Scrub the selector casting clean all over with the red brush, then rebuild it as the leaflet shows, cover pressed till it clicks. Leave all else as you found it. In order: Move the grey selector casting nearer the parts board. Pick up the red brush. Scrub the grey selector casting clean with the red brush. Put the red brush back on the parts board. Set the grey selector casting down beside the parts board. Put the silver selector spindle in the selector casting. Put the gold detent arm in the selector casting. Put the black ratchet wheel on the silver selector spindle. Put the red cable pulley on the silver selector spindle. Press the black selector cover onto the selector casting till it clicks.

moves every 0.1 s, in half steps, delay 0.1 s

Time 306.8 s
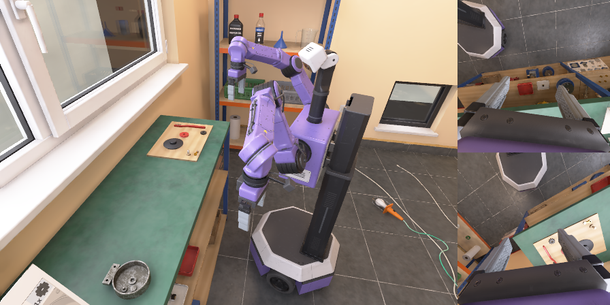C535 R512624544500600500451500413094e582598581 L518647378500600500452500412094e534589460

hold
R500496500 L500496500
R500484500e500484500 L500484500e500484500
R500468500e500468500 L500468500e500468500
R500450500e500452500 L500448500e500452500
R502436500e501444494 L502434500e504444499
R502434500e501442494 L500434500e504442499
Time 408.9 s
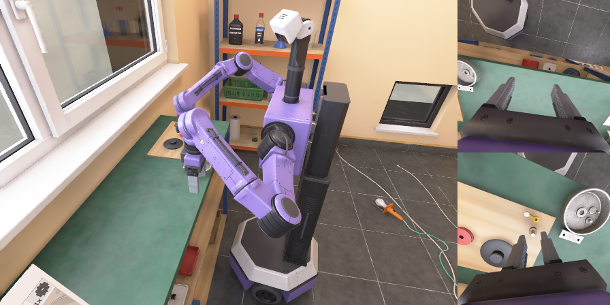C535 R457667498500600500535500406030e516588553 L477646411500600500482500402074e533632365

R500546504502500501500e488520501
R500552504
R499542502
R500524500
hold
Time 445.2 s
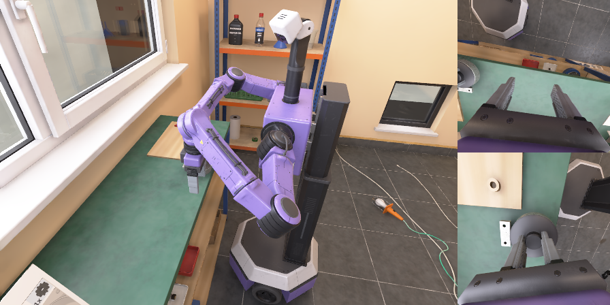C535 R472670472500600500600500509032e508605547 L477646411500600500482500402074e533632365

hold
hold
R500508500
R502516501500500500510
R502518501500500500506
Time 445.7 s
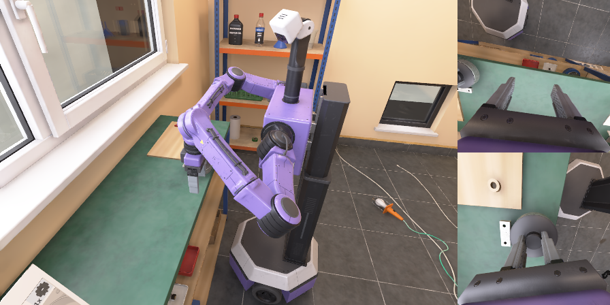C535 R472671472500600500600500509032e508605547 L477646411500600500482500402074e533632365

hold
hold
R500496500
R500466500
R502432505500500500510e509472509
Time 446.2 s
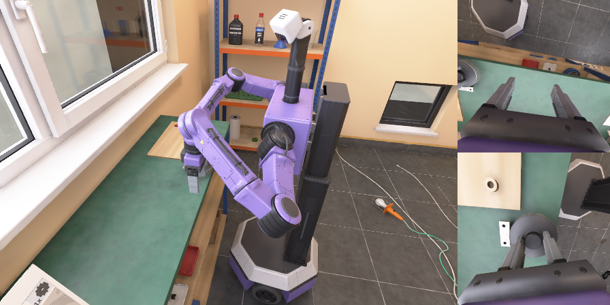C535 R472672472500600500600500509038e508605547 L477646411500600500482500402074e533632365

R514402522e516452529
R527386543500500500512e520440548
R537382560e527432567
R540388568e532434571
R532418551
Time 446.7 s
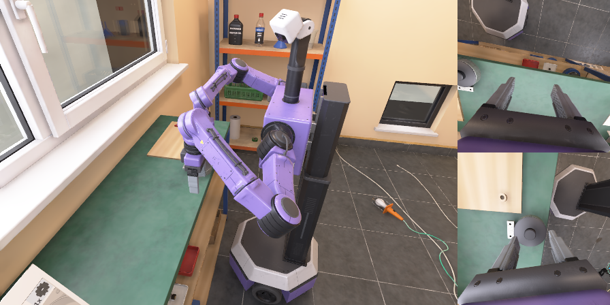C535 R476653479499600500600501509060e511596553 L477646411500600500482500402074e533632365

R519454530
hold
hold
hold
hold
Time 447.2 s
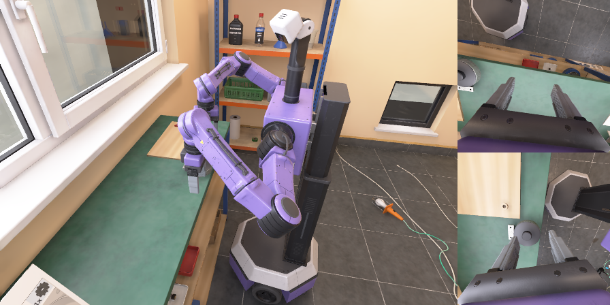C535 R479645484500600500600500509060e515590560 L477646411500600500482500402074e533632365

hold
hold
hold
hold
hold
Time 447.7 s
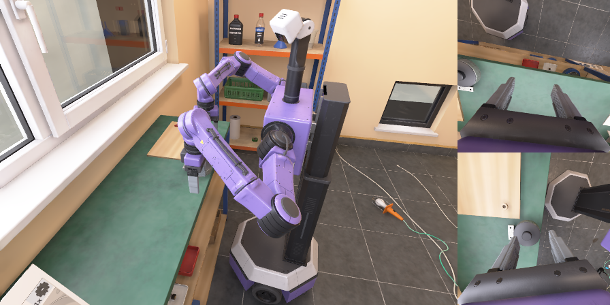C535 R479645484500600500600500509060e515590560 L477646411500600500482500402074e533632365

hold
hold
hold
hold
hold
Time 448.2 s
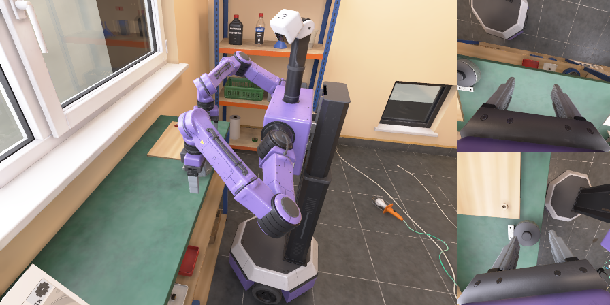C535 R479645484500600500600500509060e515590560 L477646411500600500482500402074e533632365

done
